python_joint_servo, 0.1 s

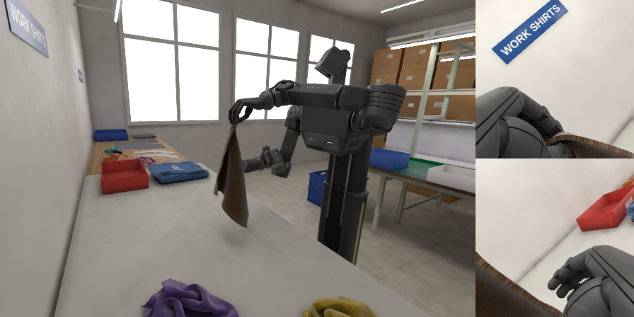R joints 11 5 -37 114 -46 -71 128, 551 -62 227, 86 38 -34, 41 -91 0, 40, tips 12 13 105, 18 65 105, 3 65 105, -10 66 102, -23 68 92. L joints 104 36 -90 109 43 -61 71, 598 30 443, 48 -16 -86, -82 26 -50, 1, tips 15 -36 103, 18 -49 105, 4 -49 105, -10 -43 102, -23 -45 92. Torso joints 793. Base. Camera 987 729 514, -49 -84 -24, -87 49 3
right.servo_j([0.198, 0.087, -0.651, 1.995, -0.804, -1.245, 2.227])
right.gripper.move(0.040)
right.move_thumb(0.012, 0.013, 0.105)
right.move_index(0.018, 0.065, 0.105)
right.move_middle(0.003, 0.065, 0.105)
right.move_ring(-0.010, 0.066, 0.102)
right.move_little(-0.023, 0.068, 0.092)
left.servo_j([1.820, 0.620, -1.563, 1.904, 0.745, -1.069, 1.242])
left.gripper.move(0.001)
left.move_thumb(0.015, -0.036, 0.103)
left.move_index(0.018, -0.049, 0.105)
left.move_middle(0.004, -0.049, 0.105)
left.move_ring(-0.010, -0.043, 0.102)
left.move_little(-0.023, -0.045, 0.092)
torso.move(0.793)
base.move(0.000, 0.000, 0.000)

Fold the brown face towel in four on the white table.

right.servo_j([0.205, 0.083, -0.649, 1.979, -0.803, -1.239, 2.232])
right.move_index(0.018, 0.066, 0.105)
right.move_middle(0.003, 0.065, 0.106)
left.gripper.move(0.000)
left.move_thumb(0.015, -0.051, 0.096)
left.move_index(0.017, -0.038, 0.101)
left.move_middle(0.004, -0.044, 0.103)
